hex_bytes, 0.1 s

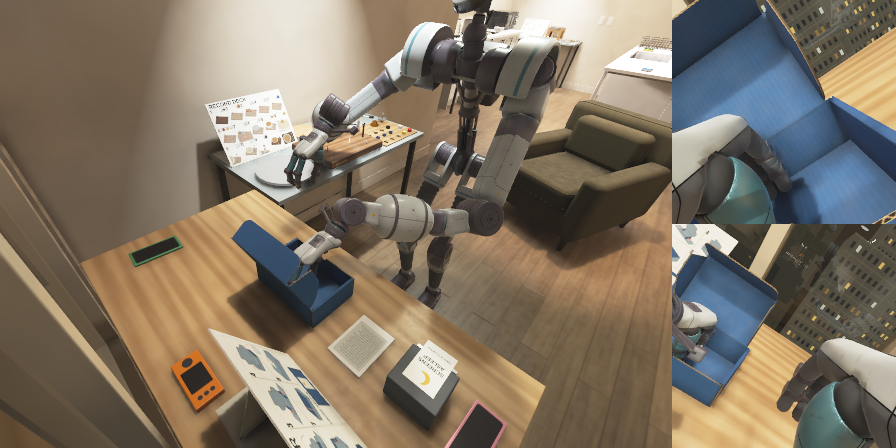R -83 549 937, -12 99 -12, -69 -17 -70, 49, tips 21 23 153, 30 93 155, 6 93 155. L -73 720 638, -18 97 -18, 67 26 70, 38, tips 22 -30 153, 29 -88 155, 5 -89 155. Base. Camera 751, 2 62 79, 100 -4 0

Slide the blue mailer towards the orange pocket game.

80080080080080080095D8008008008008008008008008008068087F6800800800A2D800800800800800800800800800800800800
